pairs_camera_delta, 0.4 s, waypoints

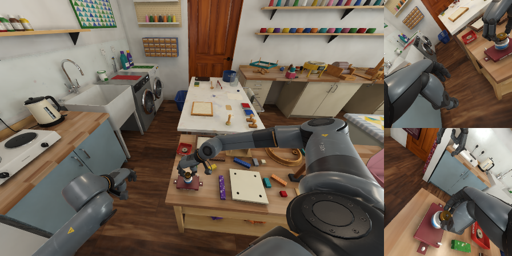R -23 236 659, 1 78 63, -99 -9 13, 26, tips 16 24 123, 25 67 125, 6 67 124, -14 42 56. L -266 250 540, 1 78 63, 2 63 -78, 58, tips 17 -10 124, 27 -84 125, 6 -84 124, -13 -40 66. Base. Camera 690, 0 -78 -63

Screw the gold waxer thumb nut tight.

R: position x=+0 y=+0 z=+0 rotation rx=+0.0 ry=+2.4 rz=+2.6 grip=+18 thumb thumb_x=+1 thumb_y=-10 thumb_z=+0 index index_x=+1 index_y=+10 index_z=+0 middle middle_x=+0 middle_y=+9 middle_z=+0 ring ring_x=+0 ring_y=-2 ring_z=+6 | L: position x=+0 y=+0 z=+0 grip=+1 thumb thumb_x=+0 thumb_y=+0 thumb_z=+0 index index_x=+0 index_y=+0 index_z=+0 middle middle_x=+0 middle_y=+0 middle_z=+0 ring ring_x=+0 ring_y=+0 ring_z=+0 | base forward=+0 left=+0 turn_left=+0.0
